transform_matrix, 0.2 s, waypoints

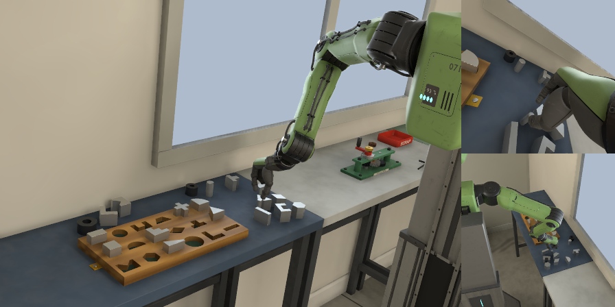R 83 -518 73, 0 -8 -100, -12 -99 8, 15, tips 15 25 124, 15 69 125, 6 43 74, -10 40 66. Camera 1111 622 786, -58 -73 -37, -81 58 12
matrix: 0.993 -0.118 0.000 0.083 -0.117 -0.990 -0.083 -0.518 0.010 0.083 -0.997 0.073; gripper: 0.015; thumb: 0.015 0.025 0.124; index: 0.015 0.069 0.125; middle: 0.006 0.043 0.074; ring: -0.010 0.040 0.066

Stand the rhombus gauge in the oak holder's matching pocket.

matrix: 0.975 -0.220 -0.008 0.029 -0.220 -0.972 -0.083 -0.523 0.010 0.083 -0.996 0.073; index: 0.015 0.068 0.125; middle: 0.006 0.044 0.074
